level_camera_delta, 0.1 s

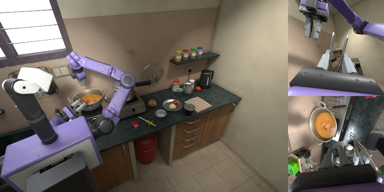R -468 445 868, -22 92 31, 70 37 -61, 22. L -452 543 772, 71 -39 59, 70 37 -61, 39. Base. Camera 974, -3 55 83, 100 5 0

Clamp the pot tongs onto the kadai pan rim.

R500500499 L499500508500501501490 B500500500
